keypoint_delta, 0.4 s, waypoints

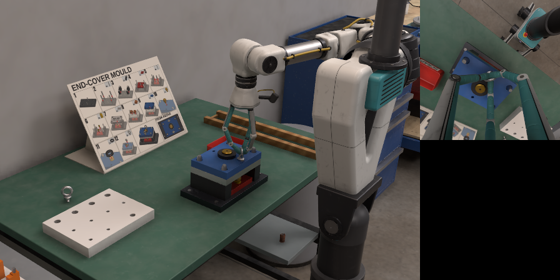R 113 742 1531, 0 100 0, -54 0 -84, 0, tips 0 -6 197, 6 -1 196, -3 4 197. Base. Camera 1735, 1 42 91, 100 -3 0

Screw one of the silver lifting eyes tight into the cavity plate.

R498499498517501486483501518t500513495i484495494m514490493 B500500500
